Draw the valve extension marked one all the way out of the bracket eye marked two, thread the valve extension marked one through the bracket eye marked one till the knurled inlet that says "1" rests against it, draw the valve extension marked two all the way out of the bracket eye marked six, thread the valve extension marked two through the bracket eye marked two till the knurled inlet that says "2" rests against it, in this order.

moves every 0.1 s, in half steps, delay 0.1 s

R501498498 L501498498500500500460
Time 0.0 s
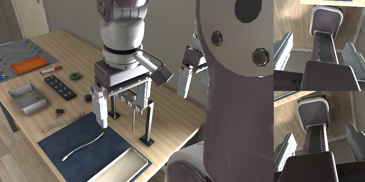C538 R545590368501600499580500560094e573473345 L494579330500600501580500561094e513467289

L504502515502504501460
L509510543506508502460
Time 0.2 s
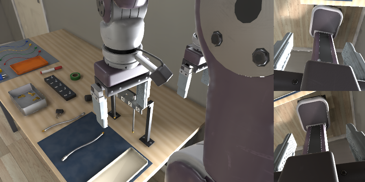C538 R545590368501600499580500560094e573473345 L494579331499600501580500560061e513468290

L514518572508514503470
L517522596511518505500
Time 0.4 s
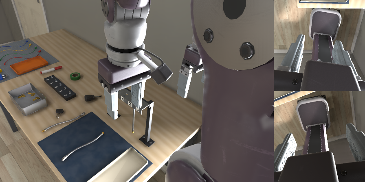C538 R545590368501600499580500560094e573473345 L495581339498600504583499556031e513470296

L518528605514520505500
L518532605514522505500
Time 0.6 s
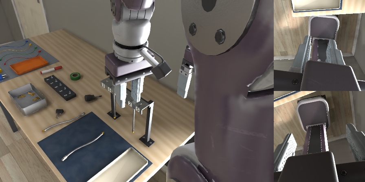C538 R545590368501600499580500560094e573473345 L497584351497600508587499549031e512473303

L519534603514522505500
L518538602515520506500
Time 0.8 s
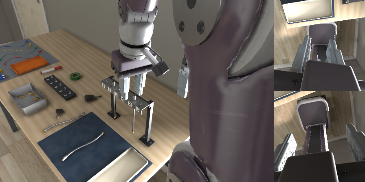C538 R545590368501600499580500560094e573473345 L498587360496599511590499543031e512475308

L516544601517520504500
L514550597517522504500
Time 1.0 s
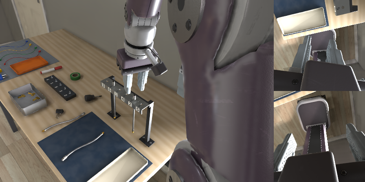C538 R545590368501600499580500560094e573473345 L501593374495598518594499534031e513484319

L511558590515522506500
L511570583515520506500
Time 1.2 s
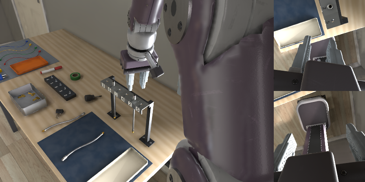C538 R545590368501600499580500560094e573473345 L501598382495597522596499528031e513487323

L506564562514518505500
L503552538511514502500
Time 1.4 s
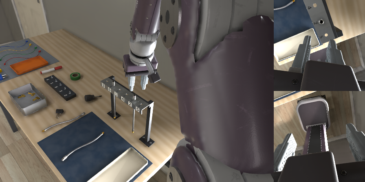C538 R545590368501600499580500560094e573473345 L502608392495596527598500520031e513498332

L500532517509508501500
hold
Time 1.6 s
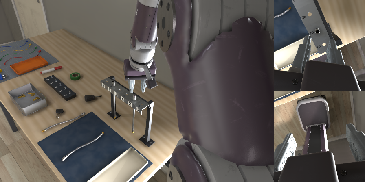C538 R545590368501600499580500560094e573473345 L502612394495595530599500516031e513502334

L499500497
hold
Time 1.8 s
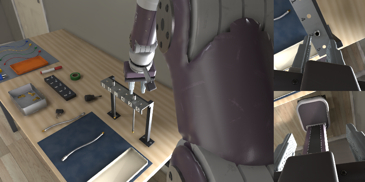C538 R545590368501600499580500560094e573473345 L502612394495595531599500516031e513502334

hold
hold
hold
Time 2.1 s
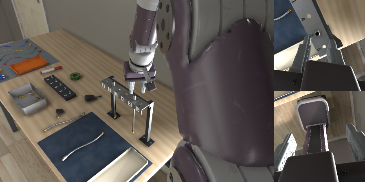C538 R545590368501600499580500560094e573473345 L502612394495595531599500516031e513502334

L501496496
hold
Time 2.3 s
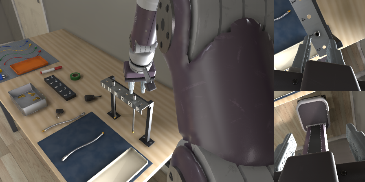C538 R545590368501600499580500560094e573473345 L502612394495595531599500516031e513502334

hold
L501498498
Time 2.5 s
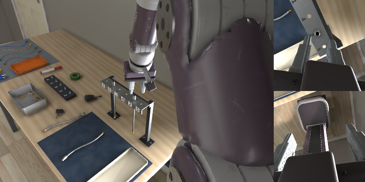C538 R545590368501600499580500560094e573473345 L502612394495595531599500516031e513502334

hold
L499506502
L494530513
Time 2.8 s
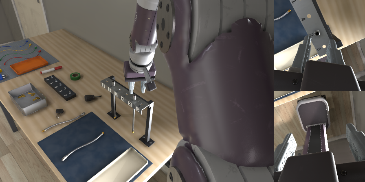C538 R545590368501600499580500560094e573473345 L502612394495595531599500516031e513502335

L490550522500498500500
L492546519
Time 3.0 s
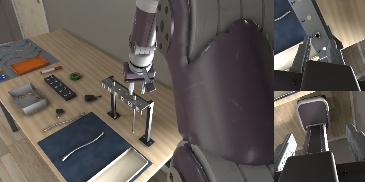C538 R545590368501600499580500560094e573473345 L501617396495595530599500517031e512508338

L495530511
L498514503
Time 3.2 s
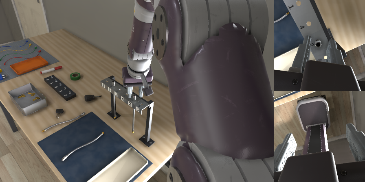C538 R545590368501600499580500560094e573473345 L501622399495595530599500517031e511512339

hold
hold
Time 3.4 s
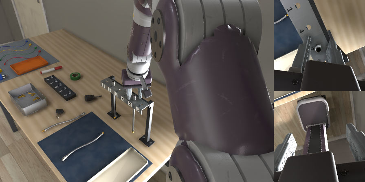C538 R545590368501600499580500560094e573473345 L500623399495595530599500517031e511512339

hold
L501498498500500500469
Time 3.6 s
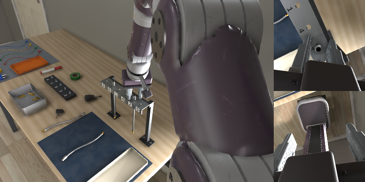C538 R545590368501600499580500560094e573473345 L500623399495595531599500517031e511512339

hold
hold
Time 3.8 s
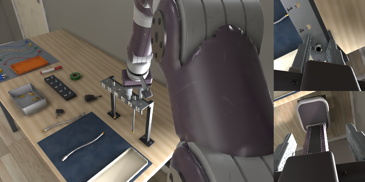C538 R545590368501600499580500560094e573473345 L500623399495595530599500517011e511512339

hold
hold
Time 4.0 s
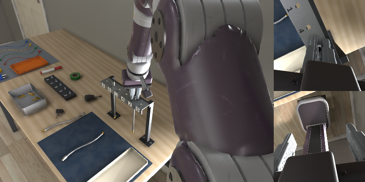C538 R545590368501600499580500560094e573473345 L500623399495595530599500517010e511512339

hold
hold
L501494498
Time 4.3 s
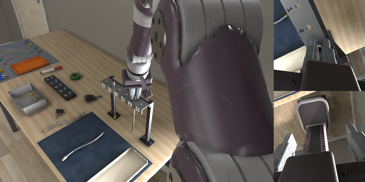C538 R545590368501600499580500560094e573473345 L500623399495595530599500517010e511512339

L502472497
L502444497
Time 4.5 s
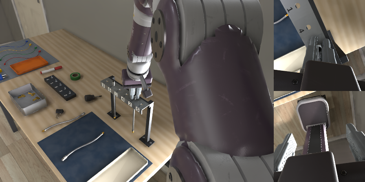C538 R545590368501600499580500560094e573473345 L500620399495595531599500517010e511510339

L502418497
L499404497
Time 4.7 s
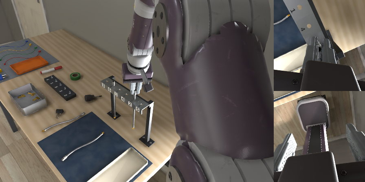C538 R545590368501600499580500560094e573473345 L501612399495595531599500517010e512504336

L499394497
L501394498
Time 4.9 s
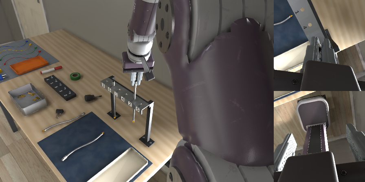C538 R545590368501600499580500560094e573473345 L501601399495595531599500517010e513497331

L501394498
L501396498
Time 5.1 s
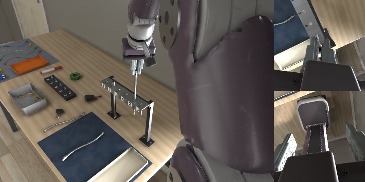C538 R545590368501600499580500560094e573473345 L501589399495595531599500517010e513491327

L499408497
L498424499
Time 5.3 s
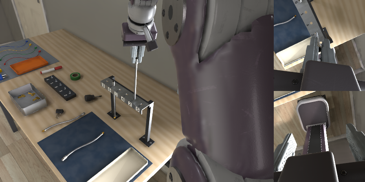C538 R545590368501600499580500560094e573473345 L501579399495595530599500517010e514486323

L492446509500498500500
L480468518
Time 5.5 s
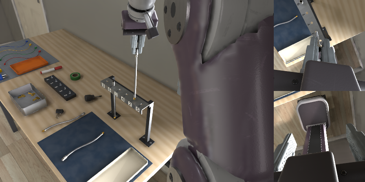C538 R545590368501600499580500560094e573473345 L500574399495595531598500517010e514485322

L470486530500496500500
L461496539502492501500
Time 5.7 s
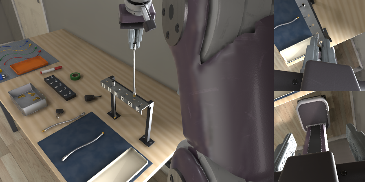C538 R545590368501600499580500560094e573473345 L497571403494595530598500519010e512487324

L458500539502492501500
L460498538502494501500
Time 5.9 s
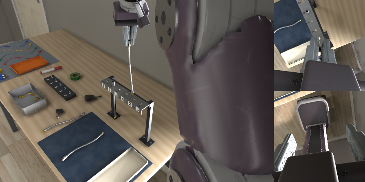C538 R545590368501600499580500560094e573473345 L492571408493595530598500522010e510491327

L470498530502496501500
L478498521502496501500
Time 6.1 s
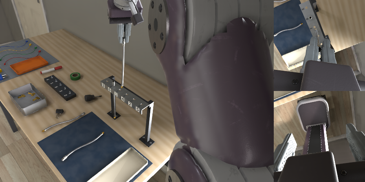C538 R545590368501600499580500560094e573473345 L488571411493595529597500523010e509493329

L489506509
L497512501
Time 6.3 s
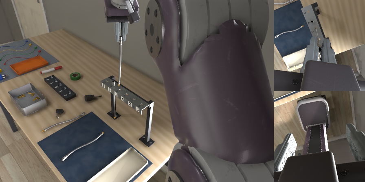C538 R545590368501600499580500560094e573473345 L486572413492595530597500525010e508496331

L499508497
hold
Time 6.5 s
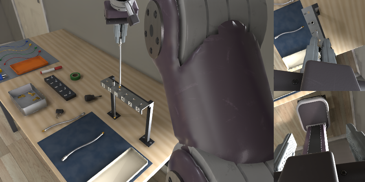C538 R545590368501600499580500560094e573473345 L486573413492595530597500525010e507497332

hold
hold
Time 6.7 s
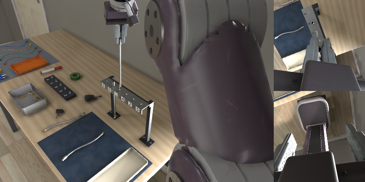C538 R545590368501600499580500560094e573473345 L486574413492595530597500525010e507497332

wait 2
L502498497
hold
L501498496
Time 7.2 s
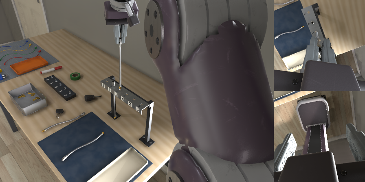C538 R545590368501600499580500560094e573473345 L486574413492595530597500525010e508497332

hold
hold
L499504497
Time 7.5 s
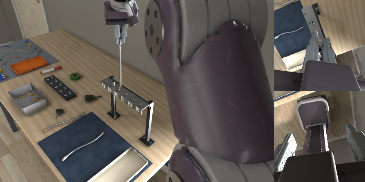C538 R545590368501600499580500560094e573473345 L486574413492595530597500525010e507497331

L501514496
L501528496
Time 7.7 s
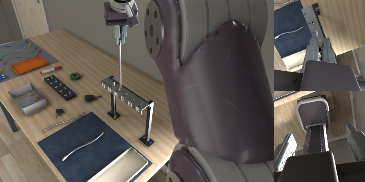C538 R545590368501600499580500560094e573473345 L486574413492595530597500525010e507497332

L501540496
L501554498
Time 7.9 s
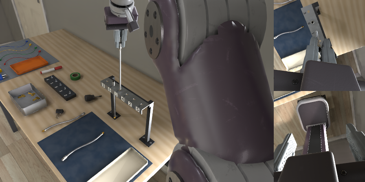C538 R545590368501600499580500560094e573473345 L486580412492595530597500525010e507499333

L501566498
L501578498498500499500
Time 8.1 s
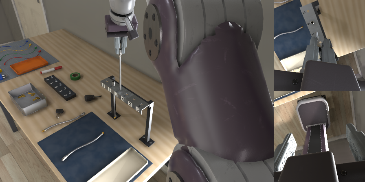C538 R545590368501600499580500560094e573473345 L486587413492595529597500525010e507502335

L499582497497500498500
L501586496496500499500
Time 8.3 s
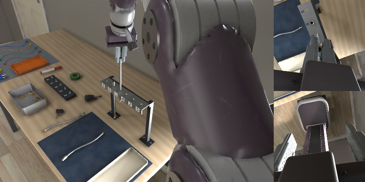C538 R545590368501600499580500560094e573473345 L486597413493596528597500525010e506508337

L501584498496500499500
L502578497494500498500
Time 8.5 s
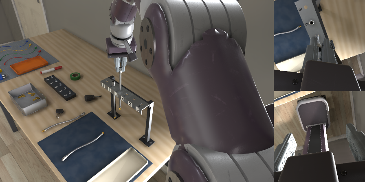C538 R545590368501600499580500560094e573473345 L486604413493596526597500525010e506511339

L501572496494500498500
L501556496492500497500
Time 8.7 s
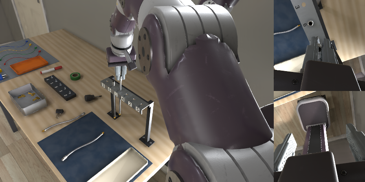C538 R545590368501600499580500560094e573473345 L486615412494597523597500525010e505521342

L501538496492500497500
L502522497496500499500
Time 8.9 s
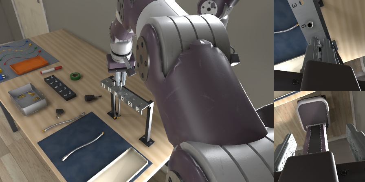C538 R545590368501600499580500560094e573473345 L486619412495598520597500525010e504524343

L501512498
L502506501
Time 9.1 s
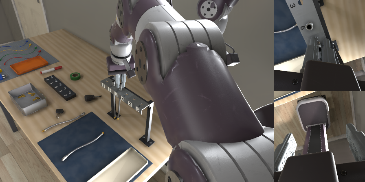C538 R545590368501600499580500560094e573473345 L486621413495598519597500525010e504528344

L499506504502500501500
L501510503513500502500
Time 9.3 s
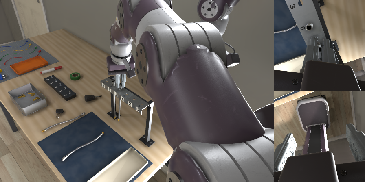C538 R545590368501600499580500560094e573473345 L486621413495598519597500525010e504529344

L502514497524500504500
L504510491515500503500
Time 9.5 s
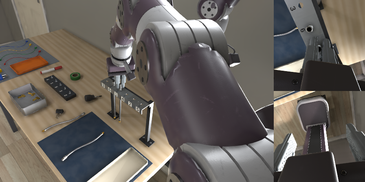C538 R544590368501600499580500560094e573473345 L486623413493596528597500525010e504526343

hold
hold
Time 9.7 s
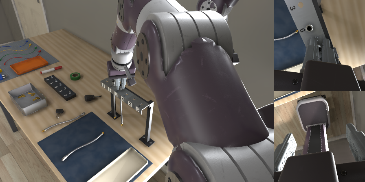C538 R544590368501600499580500560094e573473345 L486623413492595530597500525010e505525343

L503498495500500500516
hold
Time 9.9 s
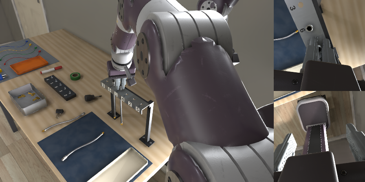C538 R545590368501600499580500560094e573473345 L486623413492595530597500525024e505524343

L502496497
hold
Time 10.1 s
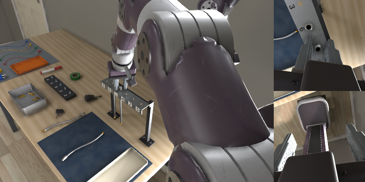C538 R545590368501600499580500560094e573473345 L486623413492595530597500525026e505524343

hold
hold
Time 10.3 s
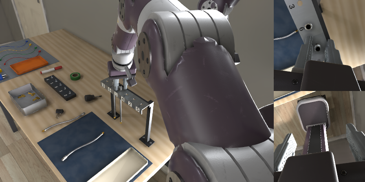C538 R545590368501600499580500560094e573473345 L486623413492595530597500525026e505524343

L499472497
L497448501
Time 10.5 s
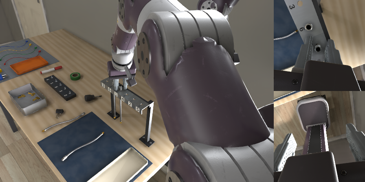C538 R545590368501600499580500560094e573473345 L486621413492595530597500525026e505522342

L483452515504498501500
L469466532509494501500
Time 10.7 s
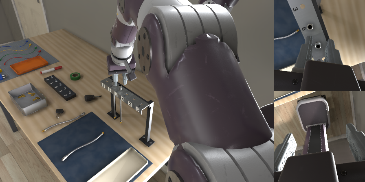C538 R545590368501600499580500560094e573473345 L485616414492595531597500525026e505520342

L467492531508494503500
L474514524508496503500
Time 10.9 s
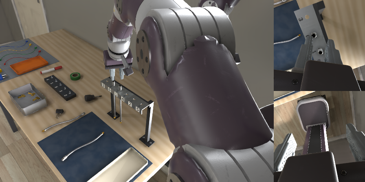C538 R545590368501600499580500560094e573473345 L481614418490593534596500527026e503523342

L488528511
L497536501
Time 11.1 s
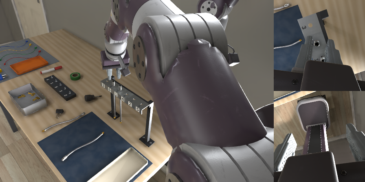C538 R544590368501600499580500560094e573473345 L479616420490593536596500528026e502524342

L502530497
L502520497
